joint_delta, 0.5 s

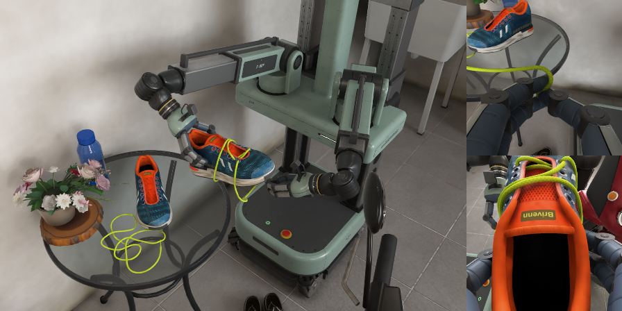R joints -1 103 215 55 -104 6, 637 33 973, -13 79 -59, 99 16 1, 73, tips 0 -48 145, 12 43 146, -12 42 146. L joints 25 85 31 62 -102 -12, 492 142 820, 14 -89 -44, -99 -15 0, 0, tips 0 1 144, 12 -2 146, -12 -2 147. Torso joints 460. Camera 1319 698 1758, -58 -50 -64, -65 76 1

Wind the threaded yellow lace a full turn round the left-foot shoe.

R485409478486560423485t500526496i500478495m500478497 L428693535423424653500t500480488i500518490m500519489
